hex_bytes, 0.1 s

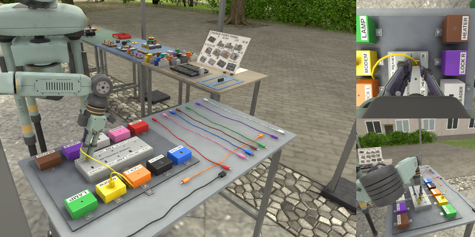R -310 542 767, -26 94 -24, -67 0 75, 17. Base. Camera 628, 2 46 89, 100 -3 0

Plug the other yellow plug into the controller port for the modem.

7F480181E800800800EF2800800800
